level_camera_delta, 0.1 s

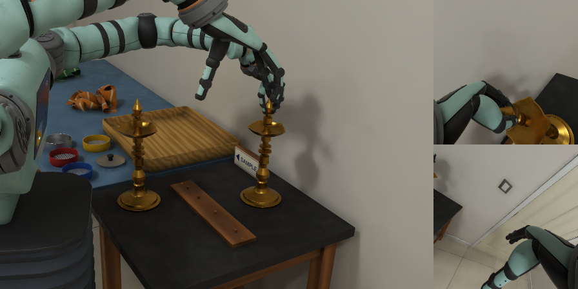R 38 211 663, 0 100 0, 98 0 18, 81, tips 13 -10 103, 18 89 104, 3 90 105. L 159 432 1237, 0 100 0, -90 0 -43, 12, tips 13 -24 104, 17 -48 105, 3 -50 104. Base. Camera 701, 2 40 92, 100 -5 0

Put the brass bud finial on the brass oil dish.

R500500500t500500500 L499501499499526501488t501487496i499507497m501506498 B500500500
